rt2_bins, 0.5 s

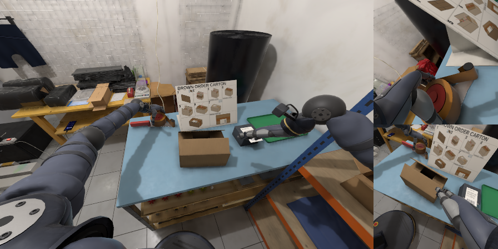R 448 -136 1012, -49 11 -87, 80 46 -39, 30, tips 56 104 74, 27 144 97, 4 153 102, -18 145 97, -40 122 85. L 727 417 827, 14 -3 -99, -97 22 -15, 96, tips 15 19 120, 21 -106 124, 4 -107 125, -12 -106 121, -28 -105 101. Base. Head 17 43. Camera 129 25 1398, 70 22 -68, 30 -96 0

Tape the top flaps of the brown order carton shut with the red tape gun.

0 128 128 128 128 128 128 177 128 128 128 128 128 128 128 128 128 128 128 128 128 128 128 128 128 128 128 128 128 21 128 106 133 128 140 131 128 135 128 128 135 128 129 133 130 128 128 128 128 128
